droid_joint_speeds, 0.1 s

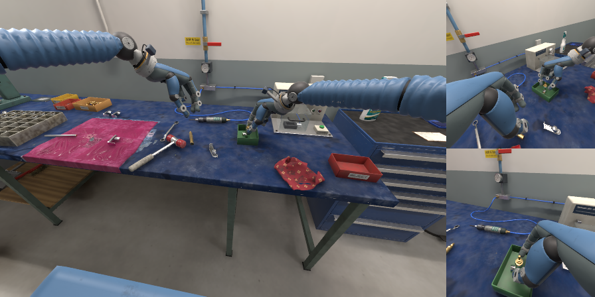R joints 103 23 67 72 97 32 -124, 889 -7 67, -4 47 -88, 100 8 0, 22, tips 27 42 198, 28 109 200, 11 70 120, -18 65 107. L joints 121 50 62 85 -55 -48 11, 771 272 200, -13 -35 -93, -94 34 0, 36, tips 26 -44 198, 41 -105 200, 11 -106 199, -18 -65 106. Torso joints 192. Camera 109 16 491, 79 13 -59, 16 -99 0

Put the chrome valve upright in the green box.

[0.15, 0.07, 0.11, 0.02, 0.13, 0.20, -0.11, 0.86, 0.000, 0.000, 0.000, 0.000, 0.000, 0.000, 0.000, 0.000, 0.000, 0.000, 0.000, 0.000, 0.00, 0.00, 0.00, 0.00, 0.00, 0.00, 0.00, 0.76, 0.000, 0.000, 0.000, 0.000, 0.000, 0.000, 0.000, 0.000, 0.000, 0.000, 0.000, 0.000, 0.000]
